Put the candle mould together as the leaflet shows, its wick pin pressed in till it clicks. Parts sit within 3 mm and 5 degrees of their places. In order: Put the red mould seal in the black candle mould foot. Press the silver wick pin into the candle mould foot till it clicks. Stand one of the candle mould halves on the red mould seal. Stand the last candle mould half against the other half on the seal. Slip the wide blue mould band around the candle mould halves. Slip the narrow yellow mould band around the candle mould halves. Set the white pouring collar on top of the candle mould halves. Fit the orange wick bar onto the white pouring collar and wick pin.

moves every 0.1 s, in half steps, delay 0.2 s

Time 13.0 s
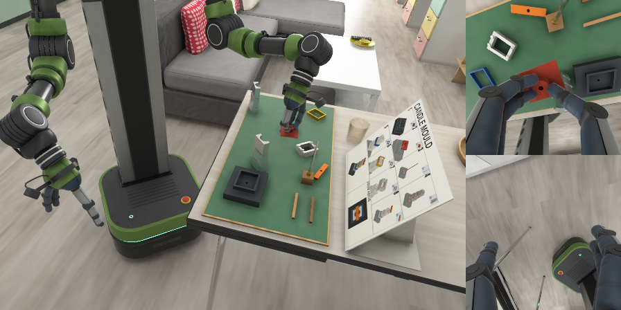C540 R413666379505599488408509537126t500425646i512574647m488574647e376608477 L549648452500600504441504419012t500514644i512484646m488484646e498603523

L408546400500512500500
L404566418500512500500
L407586446498512501500
L416596470498512501500
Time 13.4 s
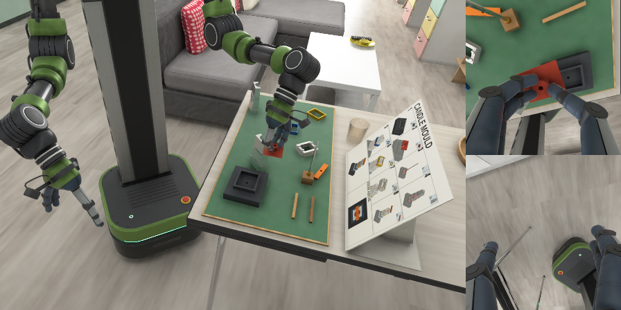C540 R413666379505599488408509537126t500425646i512574647m488574647e376608477 L535653433501600505436504423012t500514644i512484646m488485646e495600514

L438592491
L461576502
L481548505500502500500
L493524504
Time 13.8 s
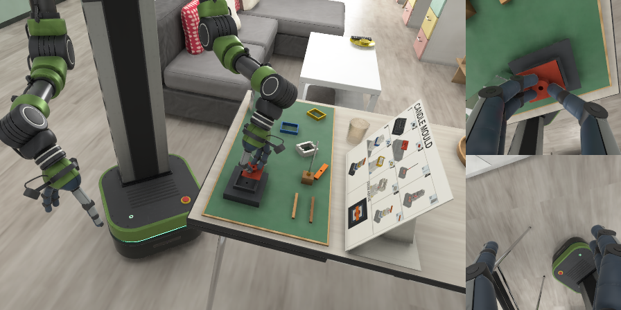C540 R413666379505599488408509537126t500425646i512574647m488574647e376608477 L522668427501600505432504427012t500514644i512484646m488485646e491600513

Lt500492497i500507497m500508497
hold
hold
hold
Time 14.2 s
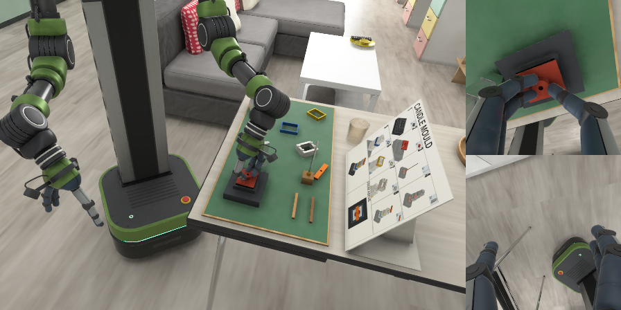C540 R413666379505599488408509537126t500425646i512574647m488574647e376608477 L521672428501600505431504428013t500514644i512484646m488485646e491600512

hold
hold
L501498502
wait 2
L501502504498500501500
L500506506
L500508506
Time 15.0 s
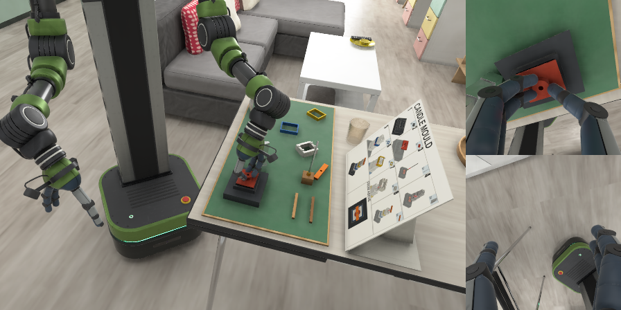C540 R413666379505599488408509537126t500425646i512574647m488574647e376608477 L521672428501600505431504428013t500514644i512484646m488484646e491600512

L499510504498500501500
L499512502
L499514502
L499516502
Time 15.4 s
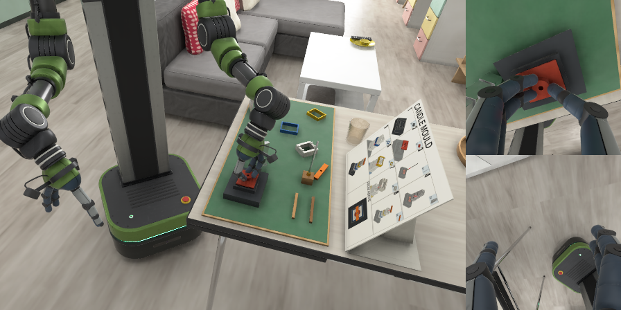C540 R413666379505599488408509537126t500425646i512574647m488574647e376608477 L521674428500600504431503428013t500514644i512484646m488484646e491601513

L501516502i500507498
L501516502t500489495i500508498m500510496
Lt500491497i500507499m500508497
Li500507498
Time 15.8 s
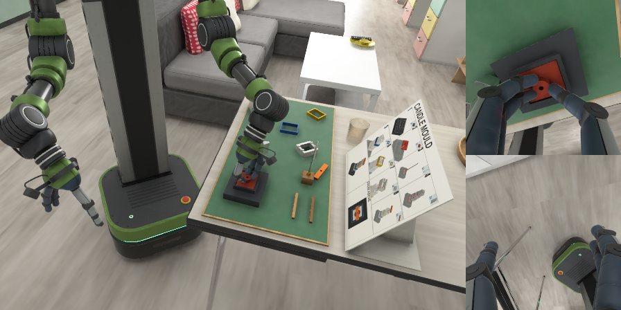C540 R413666379505599488408509537126t500425646i512574647m488574647e376608477 L521677428501600504431503428013t500515644i512484645m488485646e491600512

R499498502 Lt500492497
hold
hold
Lt500496499i500504499m500504499
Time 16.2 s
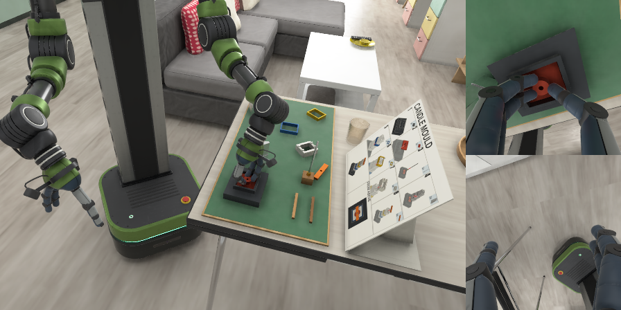C540 R413666379505599488408509537126t500425646i512574647m488574647e376608477 L521677428500600504431503428013t500515644i512484646m488485646e491600512

Lt500499500i500500501m500501500
Lt500502500i500498500m500498500
Lt500503500i500497500m500497500
hold
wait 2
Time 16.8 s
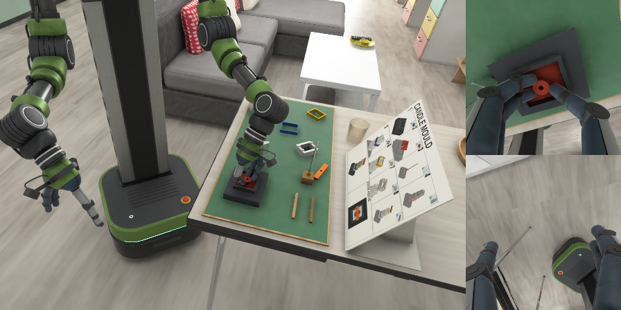C540 R413666379505599488408509537126t500425646i512574647m488574647e376608477 L521678428500600504431503428019t500518645i512481646m488481646e491600512

Lt500501500
L501486502t500505500i500497500m500497500
L501464502498500499500m500496500
L506446507492500494500t500505501i500496500m500496500
L512440513481504484500
L518440522471506477500t500502500i500498500m500498500
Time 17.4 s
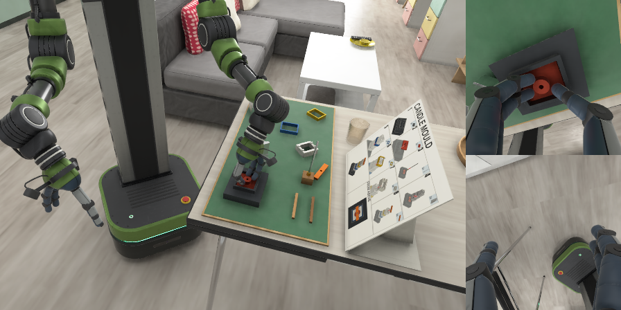C540 R413666379505599488408509537126t500425646i512574647m488574647e376608477 L521675428501600503431503428026t500522645i512479646m488479646e491601514

L524438527464508472500t500502500
L527438530461506469500i500499500
L529440532461508469500m500499500
L531444531459508469500t500501500i500499500m500499500
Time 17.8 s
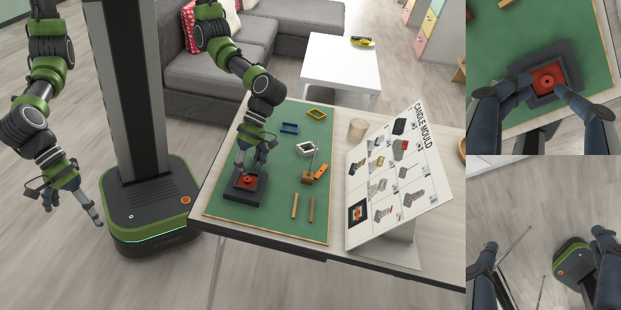C540 R413666379505599488408509537126t500425646i512574647m488574647e376608477 L524665431513598487429500429031t500525645i512477646m488477646e484607527

L533446533459508469500i500499500
L536448534458508467500t500501500i500499500m500499500
L538450535460506467500i500499500
L543458538460506467500t500501500i500499500m500499500
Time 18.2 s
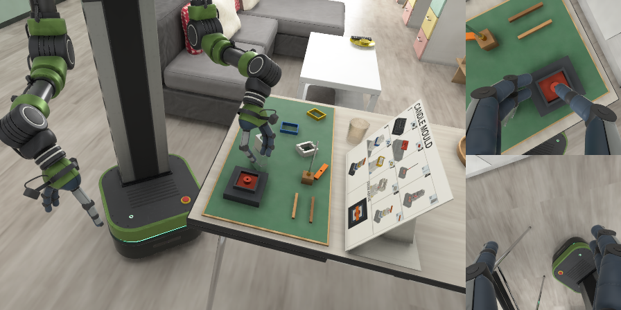C540 R413666379505599488408509537126t500425646i512574647m488574647e376608477 L530656435528589465426497433033t500526645i512476646m488476646e478611540

L546464540458508467500t500501500i500499500m500499500
L550476543458508467500t500501500i500498500m500498500
L553490546458508467500t500501500i500499500
L555502546460506467500m500499500
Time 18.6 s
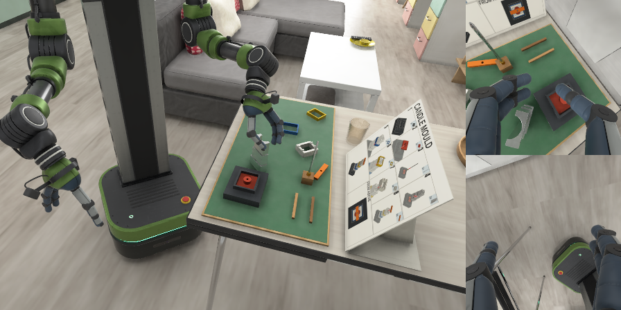C540 R413666379505599488408509537126t500425646i512574647m488574647e376608477 L538648441542570442422496438035t500527645i512474647m488474647e472612549

L555512546460506467500
L555520546460506467500t500501500i500499500
L555524546458508467500
L555530544458508467500
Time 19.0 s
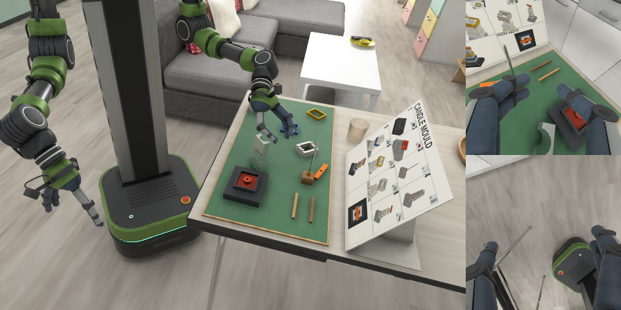C540 R413666379505599488408509537126t500425646i512574647m488574647e376608477 L547649448550548427419496442037t500527645i512474647m488474647e468612553

L554532542458508467500
L552534534461506469500
L551536522461506471500
L549534504469504475500
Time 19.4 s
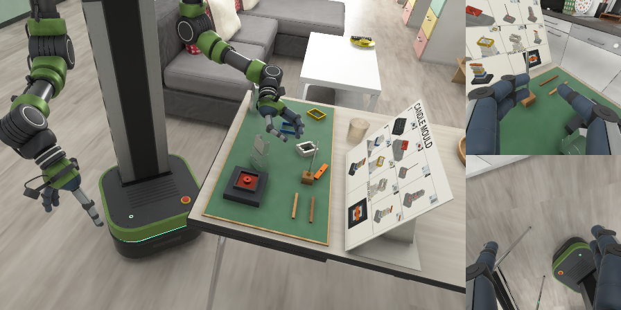C540 R413666379505599488408509537126t500425646i512574647m488574647e376608477 L556654454552521417415498447038t500528645i512473647m488474647e472612550

L541530483
L531522475
L515512479
L506504490
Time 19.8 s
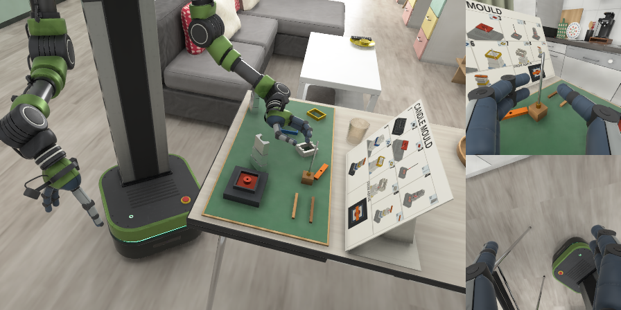C540 R413666379505599488408509537126t500425646i512574647m488574647e376608477 L563659452551504414414500449038t500528645i512473647m488474647e485610544

hold
hold
hold
Lm500499500
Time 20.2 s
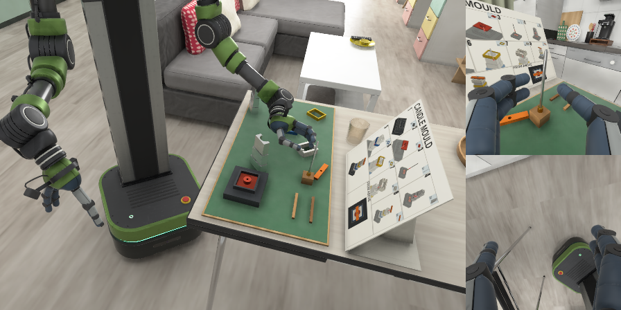C540 R413666379505599488408509537126t500425646i512574647m488574647e376608477 L564660451551504414414500449038t500528645i512473647m488474647e487610542

Lt500507502i500493502m500493502
Lt500519504i500478504m500478504
Lt500536503i500467503m500467503
Lt500537499i500460498m500460498
Lm500471496
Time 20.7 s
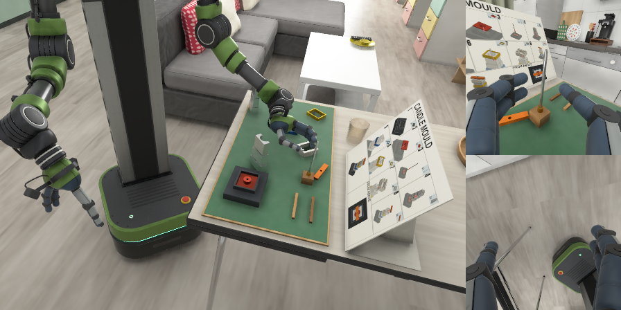C540 R413666379505599488408509537126t500425646i512574647m488574647e376608477 L564660451551504414414500449060t500539648i512461650m488462650e487610542

Lt500517496i500483496m500483496
Lt500508498m500493498
hold
L500498500t500496500i500503500m500504500
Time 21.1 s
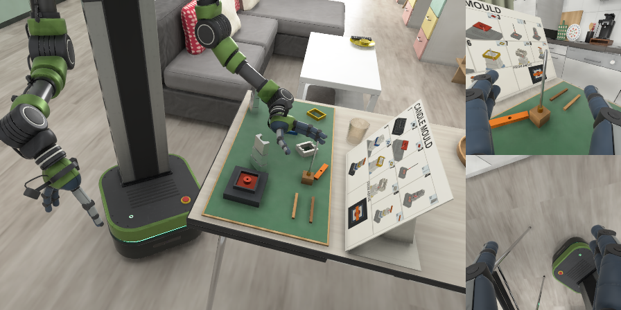C540 R413666379505599488408509537126t500425646i512574647m488574647e376608477 L564660451551504414414500449126t500572646i512428647m488428647e487610542

L504500493t500488500i500512500m500512500
L510502483
L514504474t500490499i500510499m500510499
L515504471t500490499i500510499m500510499
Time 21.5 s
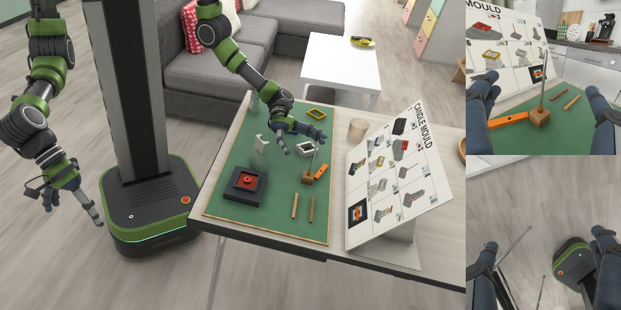C540 R413666379505599488408509537126t500425646i512574647m488574647e376608477 L565660449551504414414500449109t500564646i512438647m488438647e488609542

L517504469t500489500i500511500m500511500
L517504471500498500500t500488500i500512500m500512500
L519504470t500488499i500512498m500513498
L517504471t500488495i500512494m500512494
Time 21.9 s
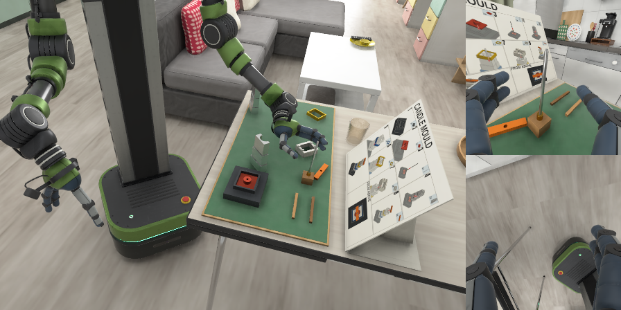C540 R413666379505599488408509537126t500425646i512574647m488574647e376608477 L568661445552504414414500448088t500553646i512448647m488448647e494607537

L516502473t500488490i500513489m500513489
L514500476t500487485i500513486m500513486
L510500483t500488488i500511489m500511489
Lt500489493i500510494m500510494
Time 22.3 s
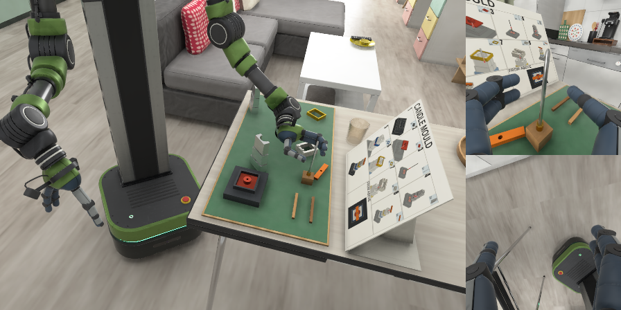C540 R413666379505599488408509537126t500425646i512574647m488574647e376608477 L571661440552503415415500448056t500538637i512465637m488465637e500605533

Lt500490497i500510498m500510498
Lt500496499i500505499m500505499
Lt500494500i500505500m500505500
Lt500495500i500505500m500505500
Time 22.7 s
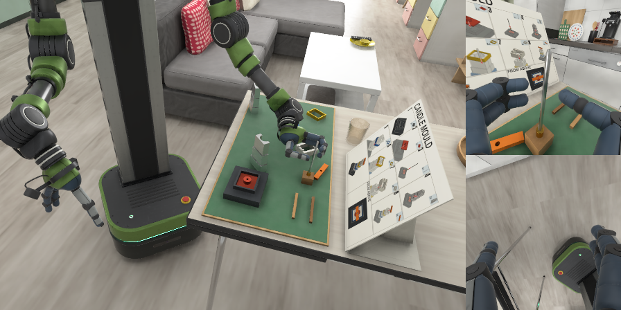C540 R413666379505599488408509537126t500425646i512574647m488574647e376608477 L571662439552504415415500448033t500526630i512476631m488476631e501604531

hold
Lt500495500i500505500m500505500
Lt500495500i500505500m500505500
Lt500495500i500505500m500505500
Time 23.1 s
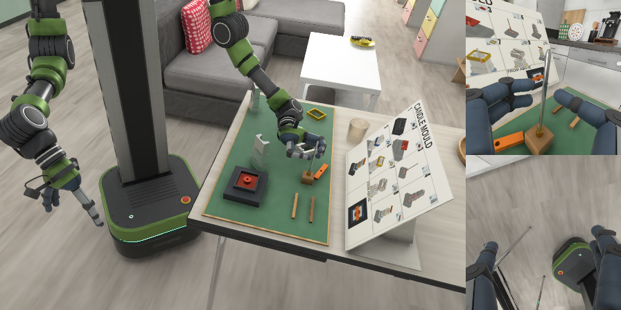C540 R413666379505599488408509537126t500425646i512574647m488574647e376608477 L571662439552504415415500448023t500521630i512481631m488481631e501604531

Lt500495500i500505500m500505500
Lt500495500i500505500m500505500
Lt500495500i500505500m500505500
Lt500495500i500505500m500505500
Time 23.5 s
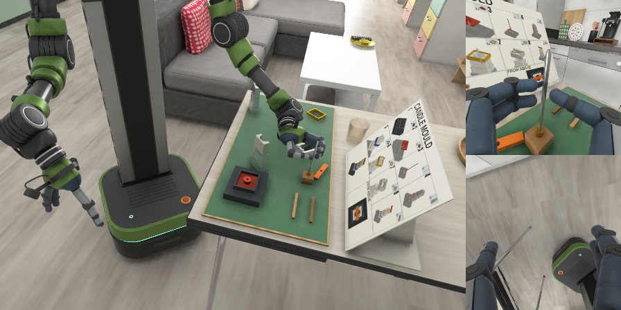C540 R413666379505599488408509537126t500425646i512574647m488574647e376608477 L571662439552504415415500448010t500514630i512487631m488487631e501604531

Lt500495500i500505500m500505500
Lt500495500i500505500m500505500
Lt500499499i500501499m500501499
Lt500494496i500504497m500504497
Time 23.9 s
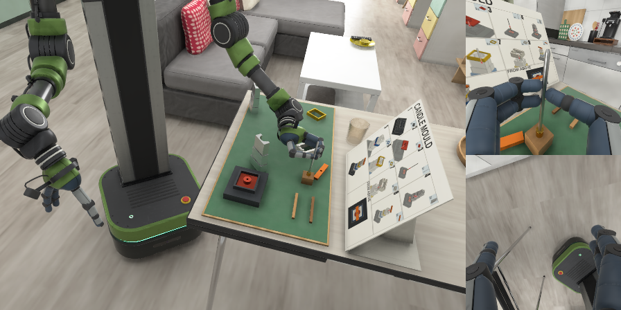C540 R413666379505599488408509537126t500425646i512574647m488574647e376608477 L571662439552504415415500448003t500510630i512491631m488491631e501604531

Lt500489491i500508494m500508494
L499496502t500486489i500511493m500511493
L499484502
L499470502t500488492i500511494
